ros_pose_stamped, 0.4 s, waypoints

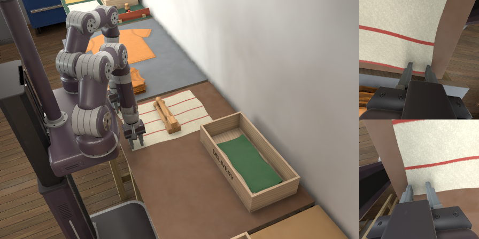R 223 57 814, 0 0 -100, 100 0 0, 35. L 224 340 813, 0 0 -100, -100 0 0, 35. Base. Camera 55 -1057 1923, 25 71 -66, 92 -38 -6
right_pose: {position: {x: 0.2231, y: 0.0569, z: 0.8135}, orientation: {x: 0.707, y: 0.707, z: 0.001, w: 0.001}}
right_gripper: {position: 0.0352}
left_pose: {position: {x: 0.2242, y: 0.3396, z: 0.8135}, orientation: {x: 0.706, y: -0.709, z: 0.000, w: 0.000}}
left_gripper: {position: 0.0346}
base: {forward: 0.0000, left: 0.0000, turn_left: 0.000}

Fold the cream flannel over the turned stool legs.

right_pose: {position: {x: 0.2234, y: 0.0576, z: 0.8100}, orientation: {x: 0.707, y: 0.707, z: 0.003, w: -0.002}}
right_gripper: {position: 0.0291}
left_pose: {position: {x: 0.2244, y: 0.3394, z: 0.8107}, orientation: {x: 0.706, y: -0.708, z: -0.001, w: 0.001}}
left_gripper: {position: 0.0296}
base: {forward: 0.0001, left: -0.0001, turn_left: 0.000}
